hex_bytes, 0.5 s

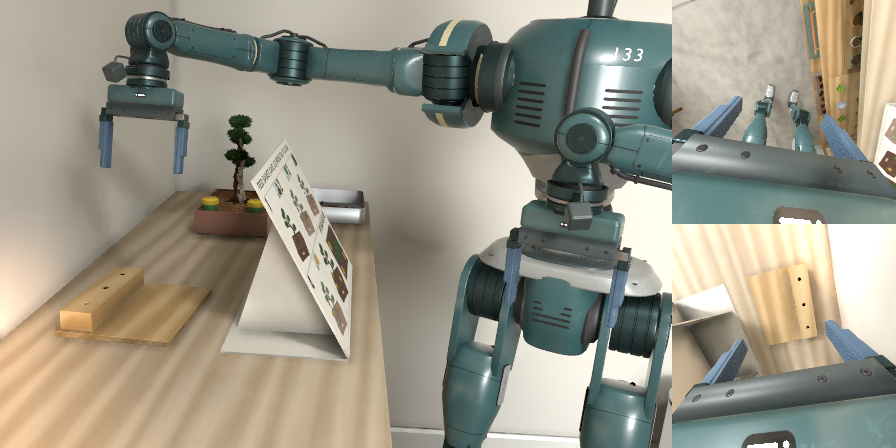R -303 207 1063, -3 98 -19, -99 -1 11, 110. L 292 298 766, 0 100 0, -87 0 50, 110. Base. Camera 1317, 1 26 96, 100 -5 0

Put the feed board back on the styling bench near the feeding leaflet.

8077F77E1800800800006800800800800800800000800800800
